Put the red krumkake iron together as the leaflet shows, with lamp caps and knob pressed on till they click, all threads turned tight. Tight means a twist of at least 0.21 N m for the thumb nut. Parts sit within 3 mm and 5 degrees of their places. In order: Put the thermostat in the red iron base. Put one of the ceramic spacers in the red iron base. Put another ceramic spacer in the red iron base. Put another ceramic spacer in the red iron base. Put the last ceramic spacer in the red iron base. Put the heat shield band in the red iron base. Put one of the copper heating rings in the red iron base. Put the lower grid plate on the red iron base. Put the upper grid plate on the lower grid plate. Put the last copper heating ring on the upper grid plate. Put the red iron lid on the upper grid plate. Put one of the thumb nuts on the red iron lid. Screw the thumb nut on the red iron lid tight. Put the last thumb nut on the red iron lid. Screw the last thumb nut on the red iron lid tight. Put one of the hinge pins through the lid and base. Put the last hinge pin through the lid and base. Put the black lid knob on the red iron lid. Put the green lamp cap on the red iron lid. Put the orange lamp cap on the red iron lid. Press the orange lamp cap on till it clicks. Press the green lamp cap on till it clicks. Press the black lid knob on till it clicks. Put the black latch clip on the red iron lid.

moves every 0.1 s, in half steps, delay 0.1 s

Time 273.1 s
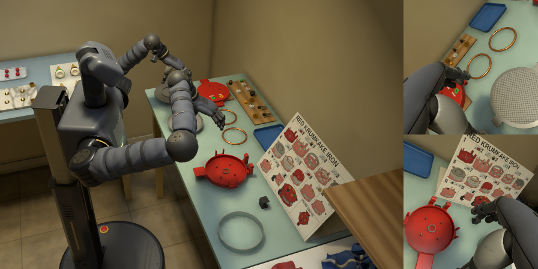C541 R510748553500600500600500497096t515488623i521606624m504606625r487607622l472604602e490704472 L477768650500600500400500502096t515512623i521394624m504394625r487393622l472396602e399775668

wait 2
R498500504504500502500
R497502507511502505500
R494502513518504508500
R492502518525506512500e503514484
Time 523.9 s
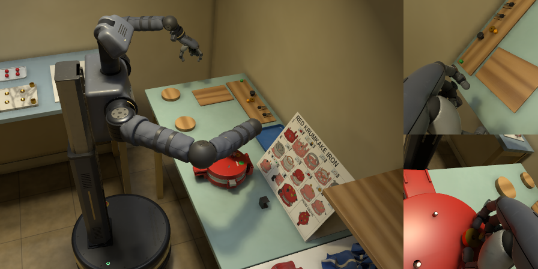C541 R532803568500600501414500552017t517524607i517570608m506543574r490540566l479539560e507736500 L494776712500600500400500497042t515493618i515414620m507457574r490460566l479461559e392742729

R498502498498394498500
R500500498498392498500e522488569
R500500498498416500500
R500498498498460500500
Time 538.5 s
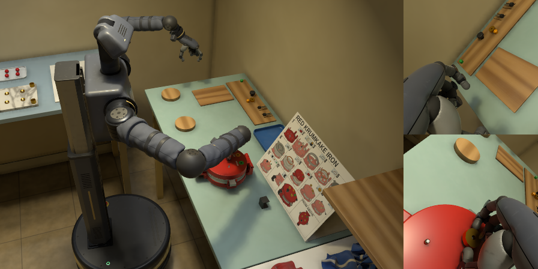C541 R533803567500600500452500588017t517524606i517569608m506544574r490540566l478539560e500735489 L494776712500600500400500497042t515493618i515414620m507457574r490460566l479461559e392742729

R498500502500392500500e555506584
R498500502500394500500
R498500500498394500500e539498581
R498502498498394498500
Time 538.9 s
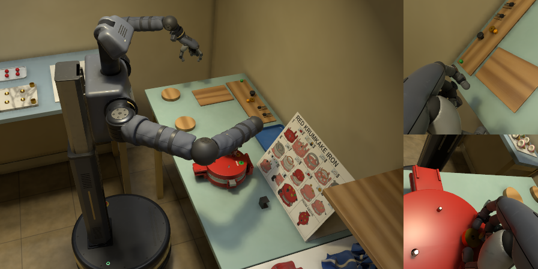C541 R532803568500600501404499528017t517524606i517569608m506544574r490540566l478539560e510737506 L494776712500600500400500497042t515493618i515414620m507457574r490460566l479461559e392742729

R498500498498394498500e526490573
R498500498498396498500
R500498498498428498500
R502500498498470500500
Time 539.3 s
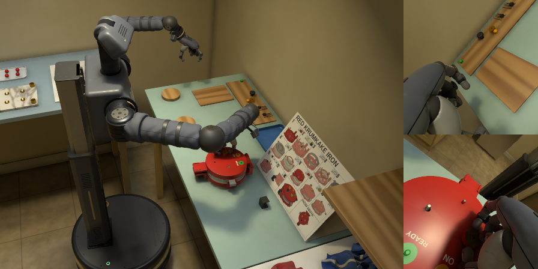C541 R532803568500600501408500461017t517524606i517569608m506544574r490540566l478539560e514735517 L494776712500600500400500497042t515493618i515414620m507457574r490460566l479461559e392742729

hold
R500502498t500503500i500497500
Rt500505500i500495500
Ri500495500
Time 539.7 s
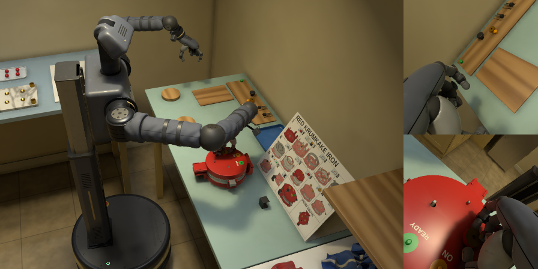C541 R532803567500600500409500458014t517526607i517567608m506544574r490540566l478539560e514736518 L494776712500600500400500497042t515493618i515414620m507457574r490460566l479461559e392742729

Rt500502500i500500499
Rt500501499i500497499m500500499r500500499
Rt500504498i501494497m500500497r500500497l501500497
R500500500500504500500t501507497i502492497
R500500500500536498500m500500497r500500497e496494484
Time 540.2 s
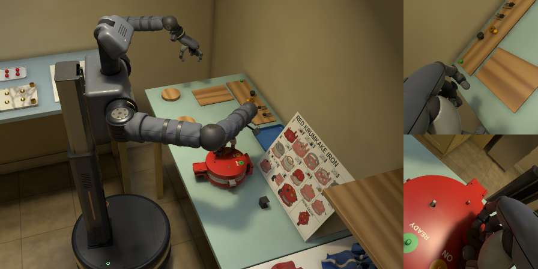C541 R532803567500600500409500459012t517527606i517566608m506544572r490540564l479539558e514735518 L494776712500600500400500497042t515493618i515414620m507457574r490460566l479461559e392742729

R502500500500576498500t501508497i501492497m500500497r500500497l501500497
R502498500500600500500m500500497r500500497
R502500500502606502500m500500497r500500497e474508429
R502500500502606500500m500500497r500500497l500500498
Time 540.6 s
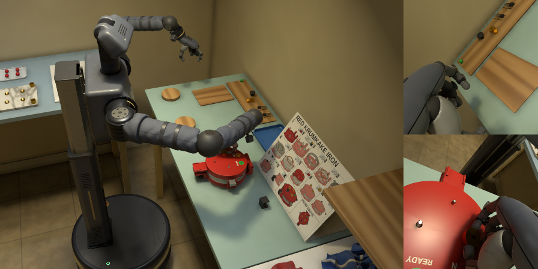C541 R532803568500600500401500514012t517528606i518565607m506544569r490540561l479539555e512736511 L494776712500600500400500497042t515493618i515414620m507457574r490460566l479461559e392742729

R502498500500604500500e459494419
R502498498500604500500m500500497r500501498l500500498
R502500498502606500500
R500500498502606498500m500500497r499501498l500501499e444484426
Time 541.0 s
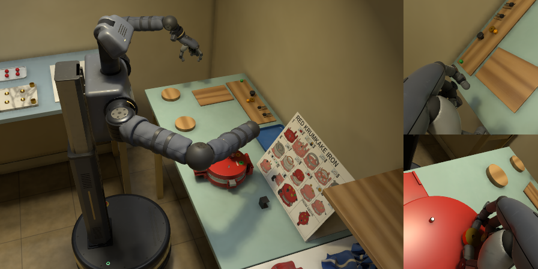C541 R533803567500600499440500580011t517528606i517565608m506544565r491540558l479539553e504736494 L494776712500600500400500497042t515493618i515414620m507457574r490460566l479461559e392742729

R500500498500606500500
R500498500500592500500
R500500500502576500500m500501499r500502499l500501499e469468473
R500500500500566500500
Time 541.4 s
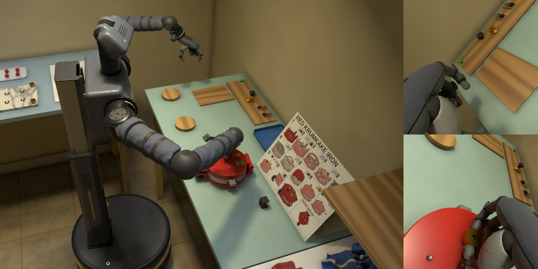C541 R533803567500600500507500600011t517528606i517565608m506544563r490541557l479540552e493732481 L494776712500600500400500497042t515493618i515414620m507457574r490460566l479461559e392742729

R500500498500562500500
R498500500500560500500e486494486
R498500500500560500500e490518486
R500500500500562500500e496536488
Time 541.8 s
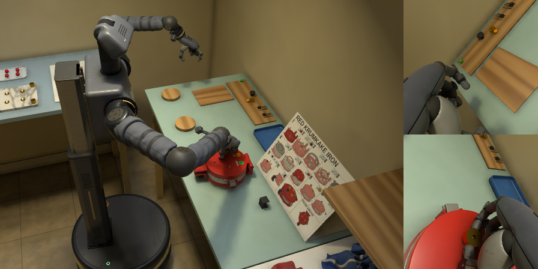C541 R533803567500600500550500587012t517528606i517565608m506545562r490543556l478541551e489727478 L494776712500600500400500497042t515493618i515414620m507457574r490460566l479461559e392742729

R500500498498570500500e502550492
R500500498498580500500e514558508
R500500498500590500500
R500500500500598500500
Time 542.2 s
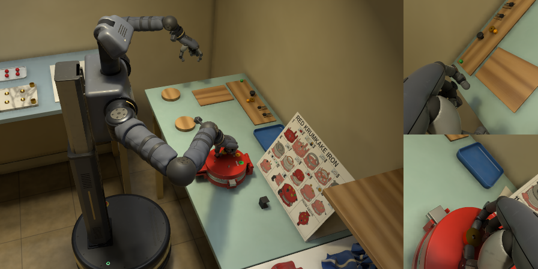C541 R532803567499600500587500549012t517528606i517565608m506545562r490543556l478541551e489736477 L494776712500600500400500497042t515493618i515414620m507457574r490460566l479461559e392742729

R500500500498604500500
R500500500498608500500e571502590
R500500500498608500500
R500500500498608500500e559500598 Le500500500
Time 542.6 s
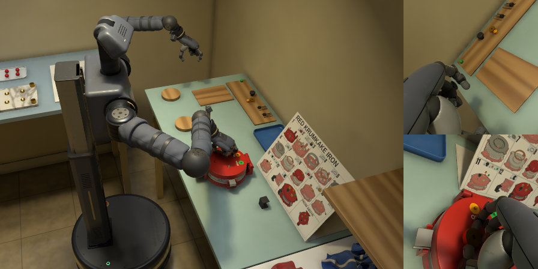C541 R532803567500600502597500476012t517528606i517565608m506545562r490543556l478541551e501739490 L494776712500600500400500497042t515493618i515414620m507457574r490460566l479461559e392742729

R498500500498608502500e549474603
R498500500496608502500e539442599
R500500500496588502500t501504499i501495499e525442581
R500498500496548502500t500501500i500499500
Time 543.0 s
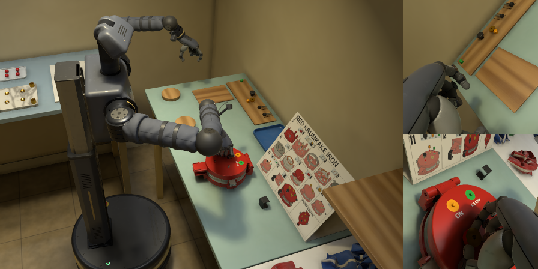C541 R532803567501600501553500415012t517528606i517565608m506545562r490543556l478541551e511734510 L494776712500600500400500497042t515493618i515414620m507457574r490460566l479461559e392742729

Rt500498500i500501500
Rt500497500i500502499
Rt500497499i500503499
hold
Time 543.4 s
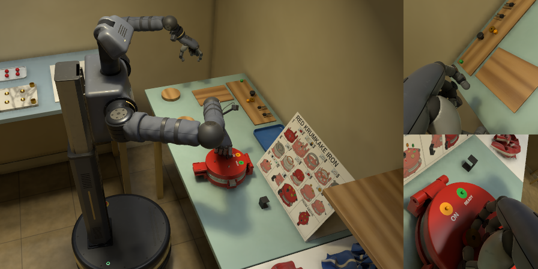C541 R532803567501600500542500409015t517526607i517567608m506545562r490543556l478541551e513730515 L494776712500600500400500497042t515493618i515414620m507457574r490460566l479461559e392742729

Rt500499500
Rm500499502r500499502l500499502
Rm500499506r500499504l500499503
Rr500499503
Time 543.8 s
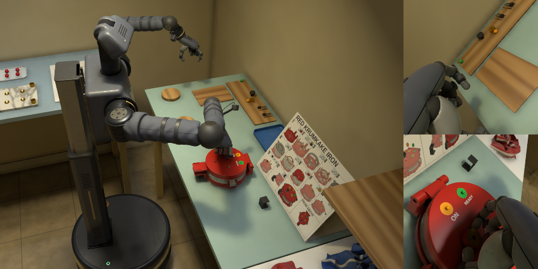C541 R532803567500600500542500409017t517524606i517569607m506544565r490542558l478540553e513730515 L494776712500600500400500497042t515493618i515414620m507457574r490460566l479461559e392742729

Rm500500506r500499506l501499505
Rm500500506
Rm500500505r500499505l501499504
R500500498500480500500r500500502
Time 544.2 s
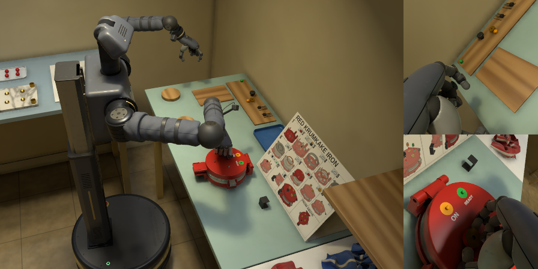C541 R532803567500600500542500409017t517524606i517569607m506544572r490541563l479539557e513730515 L494776712500600500400500497042t515493618i515414620m507457574r490460566l479461559e392742729

R502500498502440500500m500500502r500500502l500500502
R502500498502408500500e476480443
R500498498500396500500
R500498498500394500500e457484415
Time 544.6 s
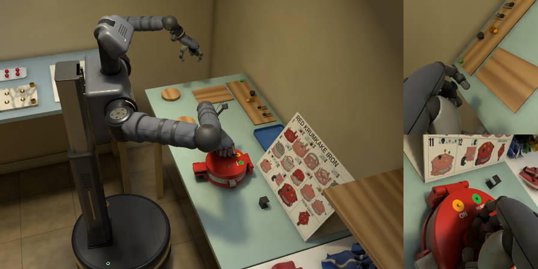C541 R532803567500600500579500439017t517524606i517569607m506544574r490540566l479539560e510728508 L494776712500600500400500497042t515493618i515414620m507457574r490460566l479461559e392742729

R502500500500394500500
R502500500500394500500e439500406
R502500500502394500500
R502498500502400500500e440500428
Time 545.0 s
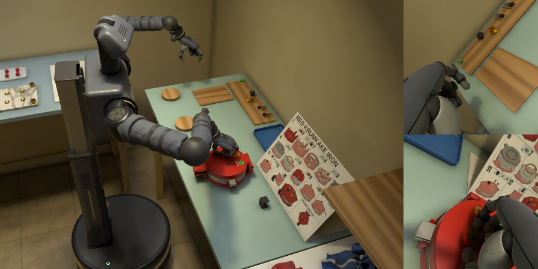C541 R532804567499600499597501523017t517524606i517569607m506544574r490540566l479539560e496727486 L494776712500600500400500497042t515493618i515414620m507457574r490460566l479461559e392742729

R502500500502412500500e457488455
R502500500502420500500e471474477
R502500502502430500500
R504498502502440500500
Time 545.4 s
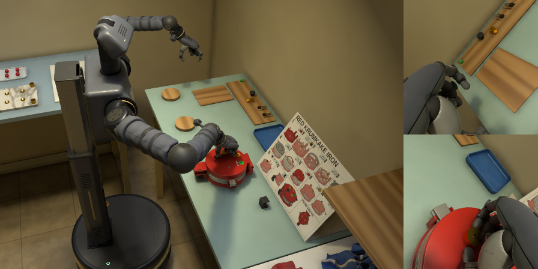C541 R532804567500600500567501574017t517524606i517569607m506544574r490540566l479539560e490723480 L494776712500600500400500497042t515493618i515414620m507457574r490460566l479461559e392742729

R502498500500446500500e498504496
R502498500500448498500e500534490
R500502500500444500500e504552490
R500502500500436500500
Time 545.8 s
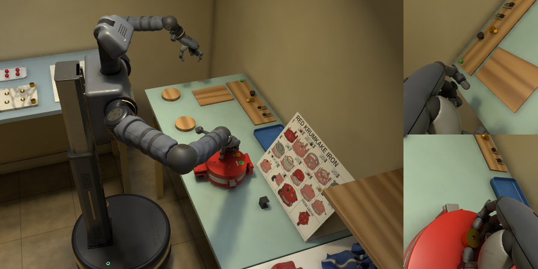C541 R533803567500600500538500592017t517524606i517569607m506544574r490540566l479539560e490725479 L494776712500600500400500497042t515493618i515414620m507457574r490460566l479461559e392742729

R500500500500432500500
R500498502500422500500
R498500504500408500500
R498500504502396500500
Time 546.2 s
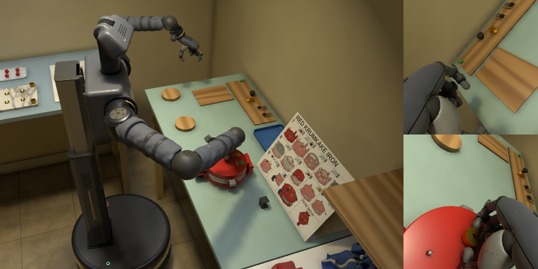C541 R533803567500600499476501597017t517524606i517569607m506544574r490540566l479539560e496735484 L494776712500600500400500497042t515493618i515414620m507457574r490460566l479461559e392742729

R500500502502392500500e554512570
R498500502500394500500
R498500502498394500500e549498585
R498500500498394498500
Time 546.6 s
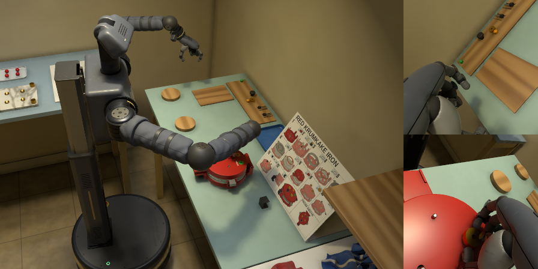C541 R532803568500600501420499560017t517524606i517569607m506544574r490540566l479539560e505737495 L494776712500600500400500497042t515493618i515414620m507457574r490460566l479461559e392742729

R498500498498394498500
R498500498498394498500e528490575
R498502498498392498500
R500500498498416498500
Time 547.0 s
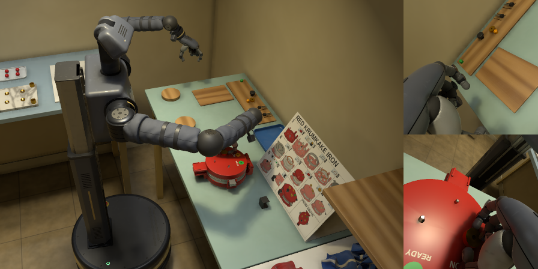C541 R532803568500600501401500486017t517524606i517569607m506544574r490540566l479539560e512737512 L494776712500600500400500497042t515493618i515414620m507457574r490460566l479461559e392742729

R500500498498460500500
R500500498498490500500
hold
hold
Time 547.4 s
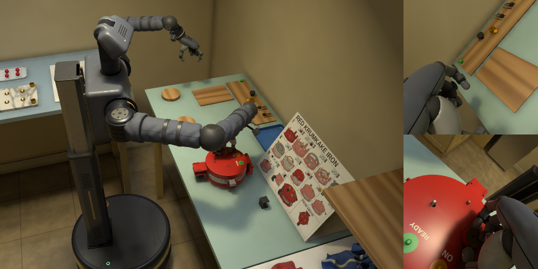C541 R532803568500600500409500458017t517524606i517569607m506544574r490540566l479539560e514736518 L494776712500600500400500497042t515493618i515414620m507457574r490460566l479461559e392742729

hold
R498498502t501504500i500496500
Rt501505500i500495500
R498500500
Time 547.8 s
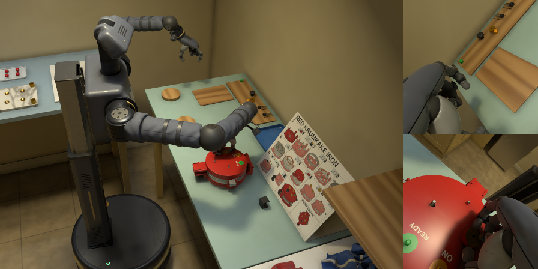C541 R532803568500600500409500459015t517526607i517568607m506544574r490540566l479539560e514736518 L494776712500600500400500497042t515493618i515414620m507457574r490460566l479461559e392742729

Rt500499500i500499500
Rt501509496i502491496m500500498r500500499l500500499
Rt502520490i504481489m500500497r500500497l501500497
R500500500500508500500t503528485i505476484m500500497
R500500500500546500500t503526486i505477485m500500497r500500497e495502480
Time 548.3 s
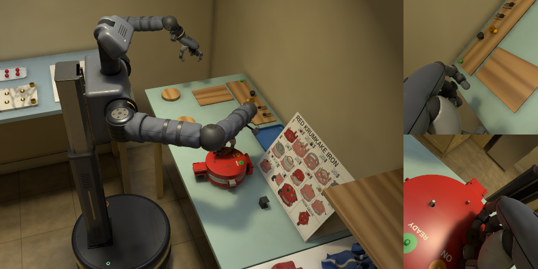C541 R532803568500600500409500459011t517528606i518564606m506544572r490540564l479539558e514736518 L494776712500600500400500497042t515493618i515414620m507457574r490460566l479461559e392742729

R502498500500586498500t504527485i505476485m500500497r500500497l501500497
R502498498500606500500t504527486i505476486m500500497e478502435
R500498498502610500500m500500497r500500497
R500500498502610500500m500500497r500500497l500500498e459500411
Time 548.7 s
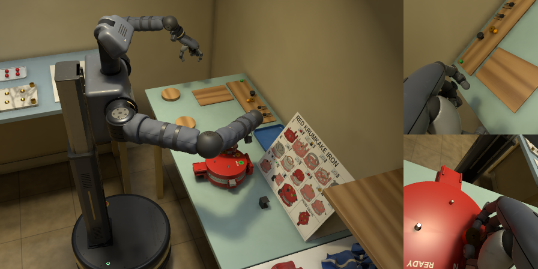C541 R532803568500600500402500520010t517530606i518564607m507544569r490540561l479539555e512737510 L494776712500600500400500497042t515493618i515414620m507457574r490460566l479461559e392742729

R500500498502610500500
R500500498500610500500t504526484i505475484m500500497r500501497l500501498e447496414
R500500498500610500500
R500500498502606498500e444484430
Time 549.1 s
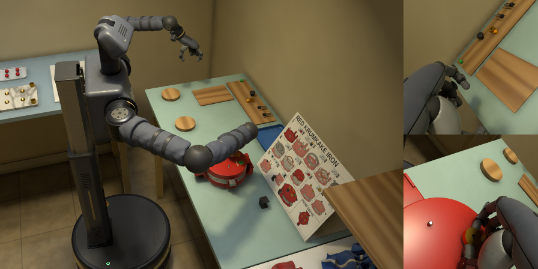C541 R533803568500600499448501585010t517530606i518565607m507544565r491541558l479540553e502737492 L494776712500600500400500497042t515493618i515414620m507457574r490460566l479461559e392742729

R498500498502600498500i505475484m500501498r499501499l500501499
R498500498500586498500e461464463
R498500498500570500500
R500500498500560500500t504526485r500502499l500501499e484466491
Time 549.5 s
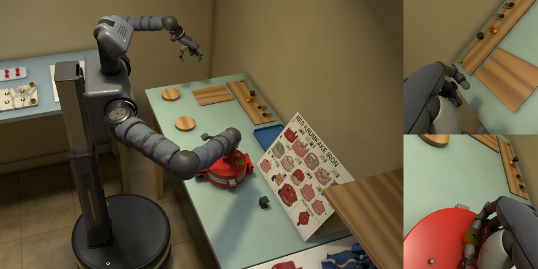C541 R533803567500600500514500599010t517530606i518565607m507545563r490542557l479541551e492732480 L494776712500600500400500497042t515493618i515414620m507457574r490460566l479461559e392742729

R498500500500558500500
R498500500500558500500e490498490
R498500500500558500500e492526486
R500500498500560500500
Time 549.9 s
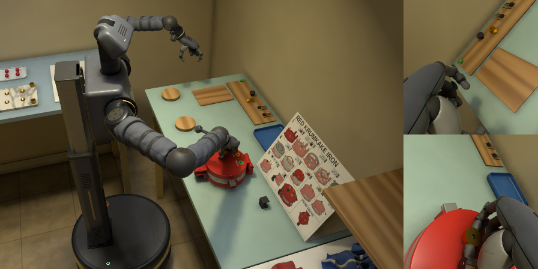C541 R532803567500600500558500581010t517530606i518565607m507545563r490543556l478542551e489729477 L494776712500600500400500497042t515493618i515414620m507457574r490460566l479461559e392742729

R500500498500564500500
R500500498500576500500
R500500500500586500500
R500500500500580498500e541500541
